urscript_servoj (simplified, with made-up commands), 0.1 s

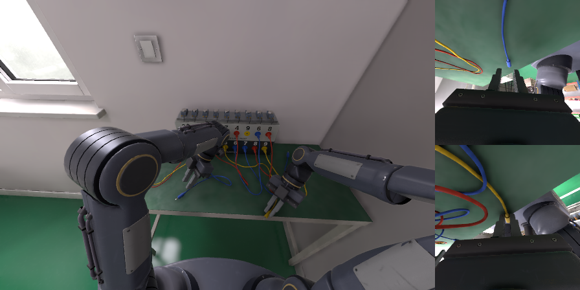R joints 10 13 10 113 4 78 -131, 300 -167 816, -40 41 -82, -72 -70 0, 10. L joints -50 35 -28 91 -19 97 154, 369 139 864, -33 48 -81, -82 -57 0, 26. Torso joints 313. Base. Camera 56 5 1334, 75 5 -66, 6 -100 0
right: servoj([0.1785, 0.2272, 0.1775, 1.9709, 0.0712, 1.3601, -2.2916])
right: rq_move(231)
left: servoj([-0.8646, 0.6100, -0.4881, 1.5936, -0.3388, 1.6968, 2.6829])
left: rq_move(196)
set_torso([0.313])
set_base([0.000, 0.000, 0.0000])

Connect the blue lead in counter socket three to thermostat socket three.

right: rq_move(254)
left: servoj([-0.8586, 0.6113, -0.4919, 1.6258, -0.3344, 1.6628, 2.6947])
set_base([0.000, 0.000, -0.0002])
